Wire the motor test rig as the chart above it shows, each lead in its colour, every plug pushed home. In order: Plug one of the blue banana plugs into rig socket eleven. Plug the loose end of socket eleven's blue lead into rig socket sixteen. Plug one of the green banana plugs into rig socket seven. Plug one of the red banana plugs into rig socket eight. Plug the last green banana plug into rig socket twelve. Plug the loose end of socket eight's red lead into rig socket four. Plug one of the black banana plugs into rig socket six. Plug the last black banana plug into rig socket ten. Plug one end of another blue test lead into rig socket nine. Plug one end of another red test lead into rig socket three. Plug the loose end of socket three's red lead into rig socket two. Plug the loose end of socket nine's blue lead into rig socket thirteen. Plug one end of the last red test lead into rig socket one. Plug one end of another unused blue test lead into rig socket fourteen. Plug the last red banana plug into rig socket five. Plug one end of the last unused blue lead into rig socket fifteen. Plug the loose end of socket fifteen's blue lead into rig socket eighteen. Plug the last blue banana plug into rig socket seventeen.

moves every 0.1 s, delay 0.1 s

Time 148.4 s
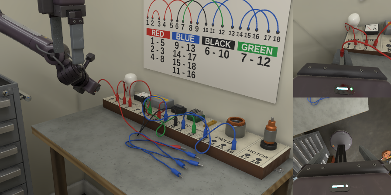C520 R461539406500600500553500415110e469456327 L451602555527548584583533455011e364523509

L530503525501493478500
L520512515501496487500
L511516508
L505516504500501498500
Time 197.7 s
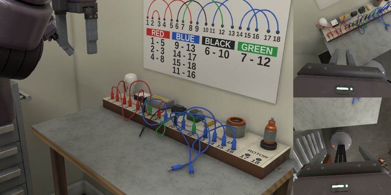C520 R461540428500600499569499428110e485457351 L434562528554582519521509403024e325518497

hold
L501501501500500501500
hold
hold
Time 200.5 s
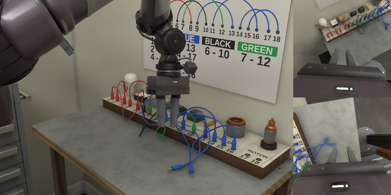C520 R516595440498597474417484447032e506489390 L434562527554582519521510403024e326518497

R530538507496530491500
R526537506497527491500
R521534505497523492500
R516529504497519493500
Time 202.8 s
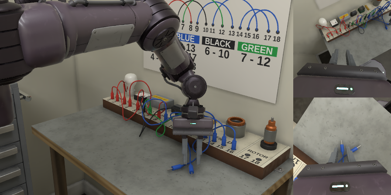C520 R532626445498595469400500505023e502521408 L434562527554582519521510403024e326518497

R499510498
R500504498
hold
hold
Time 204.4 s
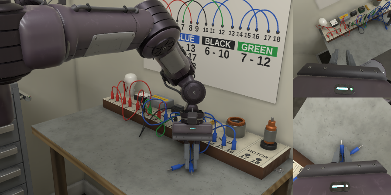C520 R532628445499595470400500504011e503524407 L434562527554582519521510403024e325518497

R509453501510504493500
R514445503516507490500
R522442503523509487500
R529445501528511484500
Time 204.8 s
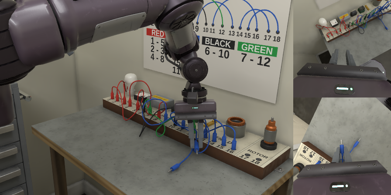C520 R536609447508599485401510511011e512508392 L434562527554582519520510403024e325518497

R536457497534512484500
R541471493538512484500
R543485491541512485500e506522415
R544495489542511486500e499539422
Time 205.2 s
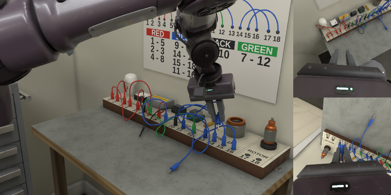C520 R552590446533590529410521537011e520502356 L434562527554582519521510403024e325518497

R542505489539509489500e494551436
R539514490534507491500e493551460 Le502497501
R536522492529505492500e496545485 Le501497501
R526532498519503494500e502536509
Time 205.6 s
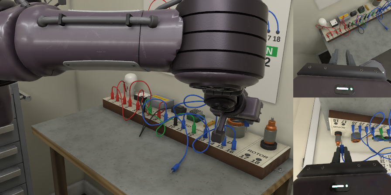C520 R570591443552555565419507559011e519520329 L434562526554582520521510403024e325518497

R515540504510501496500
R507536507505500498500
R503529506502499499500
R501517503
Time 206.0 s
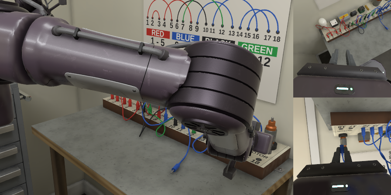C520 R579605444558537573422499562011e520532335 L434562527554582519521510403024e325517497

R500509501
R499504500
hold
hold
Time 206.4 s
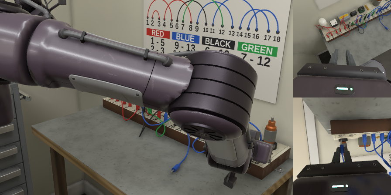C520 R579610445557537573421499562011e520535338 L434562527554582520521510403024e325517497

hold
hold
hold
hold
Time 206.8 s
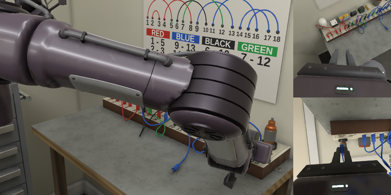C520 R579610445557537573421499562011e520535338 L434562527554582519521510403024e325517497

R499499500
R499499501
hold
hold
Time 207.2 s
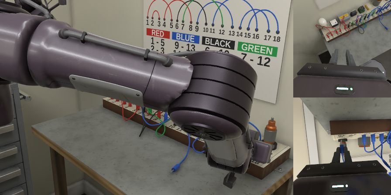C520 R579610445557537573421499561011e520535338 L434562527554582520521510403024e325517497

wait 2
R500500499
R501502500499500500500
R502504502
R502506503
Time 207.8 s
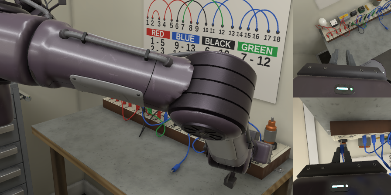C520 R580611446557538573421500561011e520536339 L434562527554582520521510403024e325517497

R500508501
R498508499
R499504498
hold
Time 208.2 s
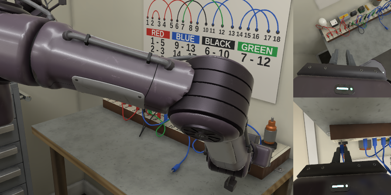C520 R580614446557537573421500562011e520538341 L434562527554582519521510403024e325517497

hold
R499504498
R499508499
R499510499
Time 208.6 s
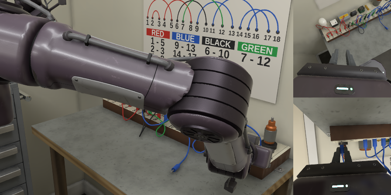C520 R580615446557537573421500561011e520538342 L434562527554582520521510403024e325517497

R499512499
R499512499
R499515498
R499515498
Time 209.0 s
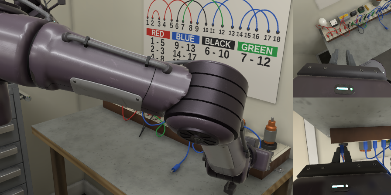C520 R580616446558535574421500562011e520540343 L434562526554582520521510403024e326517497

hold
hold
R499507498499500501500
R499501498500500500510
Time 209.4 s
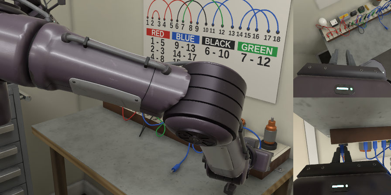C520 R580616446558535574421500562011e520540344 L434562527554582519521510403024e326517497

R499499499
hold
hold
hold
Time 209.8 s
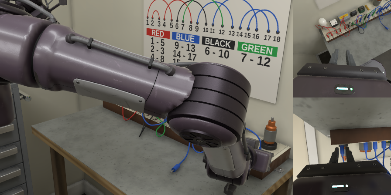C520 R580617447558535574421500562021e520540343 L434562527554582519521510403024e326517497

hold
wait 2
R500498499500500499479
R499497499
hold
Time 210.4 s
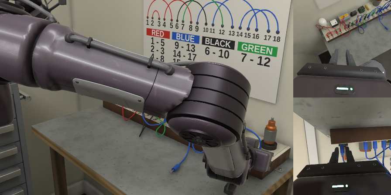C520 R580616446558535574421500562021e520540343 L434562527554582519521510403024e325517497

hold
hold
hold
hold
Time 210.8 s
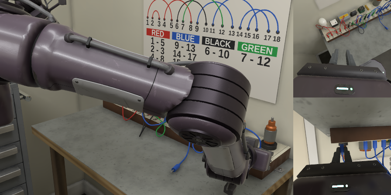C520 R580616446558535574421500562011e520540342 L434562527554582519521510403024e325517497

hold
R500500499
R500502499
R500506499
R500510499
R500514499500500501500
R500519499
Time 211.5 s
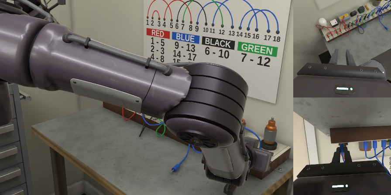C520 R580616446558533574421500562011e520541343 L434562526554582520521510403024e326517497

hold
R499515498
hold
hold
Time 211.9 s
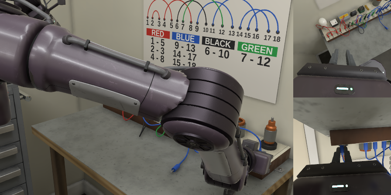C520 R580617446559531575421500562011e520542344 L433562527554582519521510403024e326517497

R499508499498500501500e501498503
R500501499500500501510e502497502
R500500499
hold
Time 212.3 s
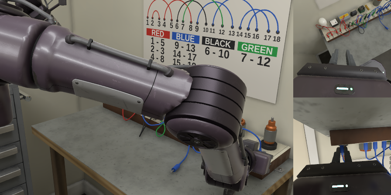C520 R580617446559531575421499562011e520542344 L434562527554582519521510403024e326517497

hold
hold
hold
hold
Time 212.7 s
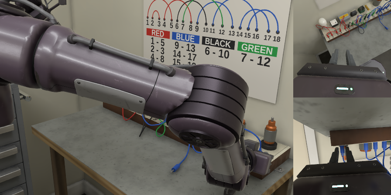C520 R580617446558532575421499562021e520541344 L434562527554582520521510403024e325517497

hold
R497498496
R493496492
R485495483501500499500
R478494475
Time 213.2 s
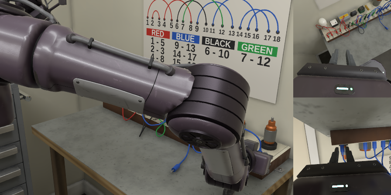C520 R579616445558532575421499562021e520540342 L434562527554582519521510403024e325517497

R471495467500500500500
R468493464499500501500
R467484467496500503500
R469473474492500506503
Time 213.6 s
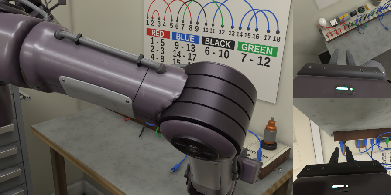C520 R567614432559532574422499562021e517537328 L434562527554582519520510403024e325517497

R473466486488499509500
R475464495485499511500
R476471504483499512500
R476483510480499513500
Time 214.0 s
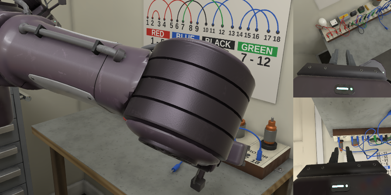C520 R555601425553551568421500562024e509527311 L434562526554582520521510403024e326517497

R477489514479499514500e523484535
R476491516478499516500e528476552
R473495520474499518500e530473573
R469500523471499520500e525473591
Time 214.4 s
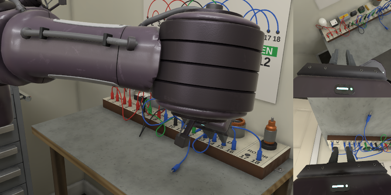C520 R544595430538578550420501559024e516520323 L434562527554582520521510403024e326517497

R467507525470500521500
R467513526470500521500
R468522524472499520500e488497600
R473531519476499518500e477502591
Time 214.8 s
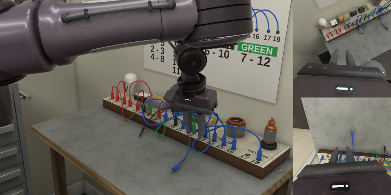C520 R531599441509599510418502557024e522512362 L434562527554582520521510403024e326517497

R481536512482499513500e472508575
R488536506489499509500e474513554
R494530502494499506500
R497520500496500503500
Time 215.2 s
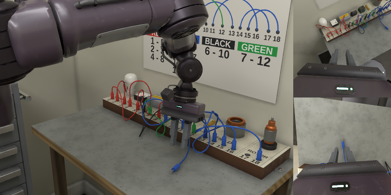C520 R522614448488598482417500556024e512514394 L434562527554582519521510403024e325518497

R499511500498500501500
R499504499
hold
hold
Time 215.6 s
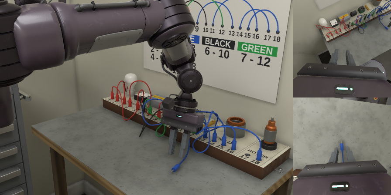C520 R521620448485596478417500556024e509519400 L434562527554582520520510403024e325518497

hold
hold
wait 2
R500500497
hold
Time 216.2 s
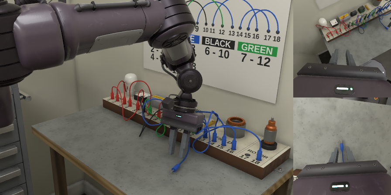C520 R521620448485596478417500556024e509519400 L434562527554582519521510403024e325518497

hold
R500500498
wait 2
R499505499
R499511499
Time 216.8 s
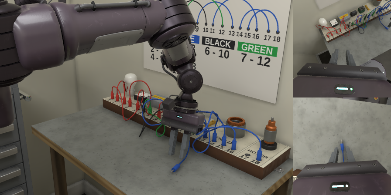C520 R522621448485596478417500556024e509519399 L434562527554582519521510403024e325518497

R500517498501499500500
R501520498
R500517498
R499510499
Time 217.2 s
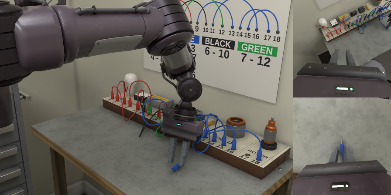C520 R522628448485597478416500555024e508524401 L434562527554582519521510403024e325518497

R499504499
hold
hold
R500499498500500499476
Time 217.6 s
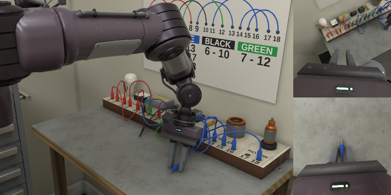C520 R522631448485597478416500555024e508526401 L434562527554582519521510403024e325518497

hold
hold
hold
hold
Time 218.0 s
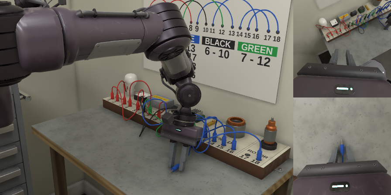C520 R522631448486597478416500555022e508526401 L434562527554582519521510403024e325518497

hold
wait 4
R500495500
R502490500501500500500
R507479497506500496500
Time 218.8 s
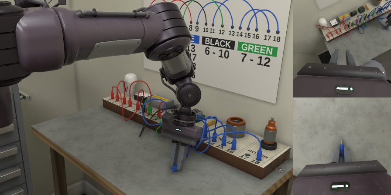C520 R522630448486597478416500555012e508525401 L434562527554582519521510403024e325518497

R513471492512501491500
R517471486518501487500e531479438
R518476482521501485500e527486427
R518477480523501484500e519492424
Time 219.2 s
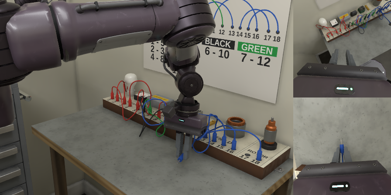C520 R527620446499600494417502555012e518516383 L434562527554582519521509403024e325518497

R519479479526501482500e510498420
R522481478529501479500
R523483477531501478500
R525484484529501480500e482526422
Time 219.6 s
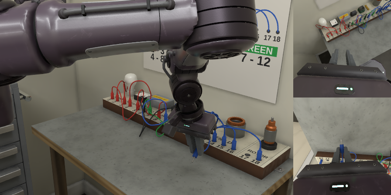C520 R536611437526591532418503558012e522515347 L434562527554582519521509403024e325518497

R527487490526502483500e480529443 Le502496501
R530489493524502483500e481525461
R536489503524501482500e492521487
R545488518523500483500
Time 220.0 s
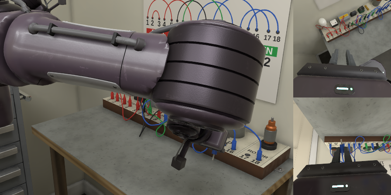C520 R547604432548561563421501561012e514526320 L434562526554582520520510403024e326517497

R542497525519500486500
R531511524513500490500
R519521518507499494500
R510524513503499498500
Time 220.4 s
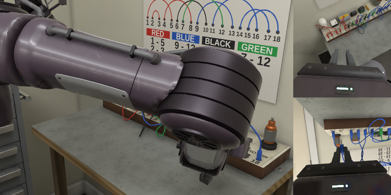C520 R565603441559531575421500562012e518534329 L434562527554582519521510403024e326517497

R506518511
R508508513
R509502514
R509500513
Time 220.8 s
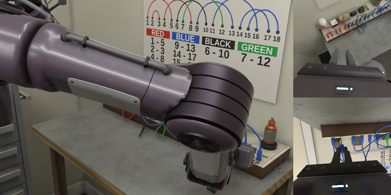C520 R570611446559528576421500561012e519539338 L434562527554582520521510403024e325517497

R507499510e503500514
R504498506
R502498502
hold
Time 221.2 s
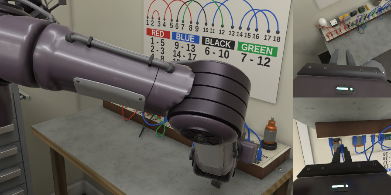C520 R573611451559528576421500561012e520539343 L434562527554582519521510403024e325517497

hold
hold
hold
hold
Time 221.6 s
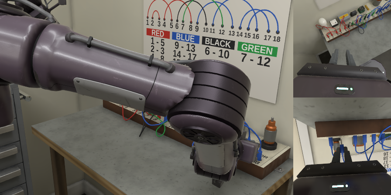C520 R573611451559528576421500561012e520539343 L434562527554582520521510403024e325517497

hold
R499499500
hold
R499499500
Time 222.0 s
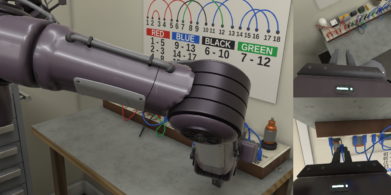C520 R573611451559528576421500561012e520539343 L434562527554582519521510403024e325517497

hold
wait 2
R500500499501500499500
R500501500501500498500
R501503502
